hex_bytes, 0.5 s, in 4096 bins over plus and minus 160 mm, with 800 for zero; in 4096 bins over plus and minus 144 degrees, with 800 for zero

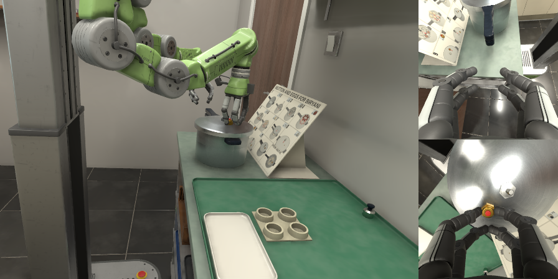R 110 243 909, 0 100 0, 53 0 85, 18, tips 18 -17 146, 18 17 146, -18 6 142, -18 -6 142. L -6 257 1308, 24 74 -63, -97 14 -21, 40, tips 18 28 147, 18 -28 147, -18 -28 146, -18 28 146. Base. Camera 409, 3 33 94, 99 -10 0

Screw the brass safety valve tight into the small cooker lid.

8347648087FD800A5EF8F800800800800800800800800800800800800800800800800800800AF0800800800800800800800800800800800800800800800
